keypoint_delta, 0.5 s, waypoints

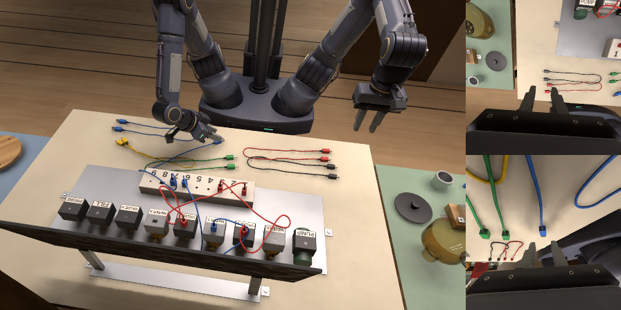R -38 747 747, 62 72 32, -46 0 89, 31. L 369 544 585, 0 100 0, -99 0 15, 31. Base. Camera 797, 2 75 66, 100 -3 0

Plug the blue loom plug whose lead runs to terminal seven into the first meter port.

R499529501500500501499500501 L500500500 B500500500
